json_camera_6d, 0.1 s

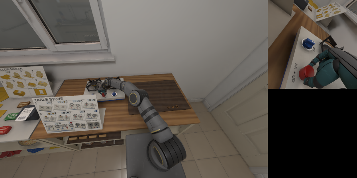R -291 49 847, 0 66 75, -94 -25 22, 14, tips 7 20 105, 16 56 105, 6 37 59. Base. Head -6 49. Camera 754, 0 -66 -75
{"arm": {"position": [-0.291, 0.049, 0.847], "rotation": [-0.336, 0.706, -0.623, -0.942, -0.253, 0.221], "gripper": 0.014, "thumb": [0.007, 0.020, 0.105], "index": [0.016, 0.056, 0.105], "middle": [0.006, 0.037, 0.059]}, "base": [0.000, 0.000, 0.000], "head": [-0.099, 0.851]}

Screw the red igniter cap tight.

{"arm": {"position": [-0.291, 0.049, 0.846], "rotation": [-0.337, 0.706, -0.623, -0.942, -0.253, 0.222], "gripper": 0.000, "thumb": [0.014, 0.026, 0.103], "index": [0.013, 0.051, 0.104], "middle": [0.006, 0.037, 0.059]}, "base": [0.000, 0.000, 0.000], "head": [-0.100, 0.850]}
